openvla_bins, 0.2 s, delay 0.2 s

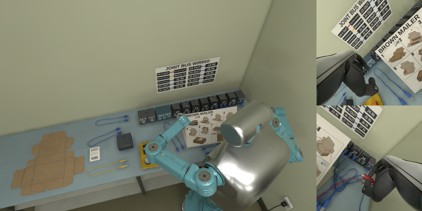R 748 69 1514, -5 56 83, -10 -83 56, 2, tips 18 34 106, 19 58 108, 6 45 63. L 164 135 1426, 6 63 77, 14 76 -63, 16, tips 17 -25 106, 17 -69 108, 6 -44 75. Base. Camera 1492, -5 -63 -78

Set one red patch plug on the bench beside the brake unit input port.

118 89 121 136 134 140 0 128 128 128 128 128 128 128 128 128 128 128 128 128 128 128 43 128 128 128 128 128 128 128 128 128 128 128 128
